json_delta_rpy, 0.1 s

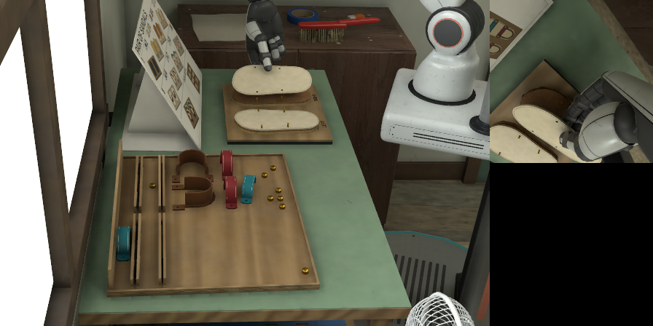R 521 27 84, -50 78 -38, 12 -37 -92, 0, tips 22 56 176, 34 75 178, 9 76 178, -15 61 79, -31 59 72. Base. Camera 86 1765 923, 23 -81 -54, -96 -29 4

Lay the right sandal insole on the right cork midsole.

{"arm": {"position": {"x": -0.4, "y": 0.5, "z": -1.7}}}
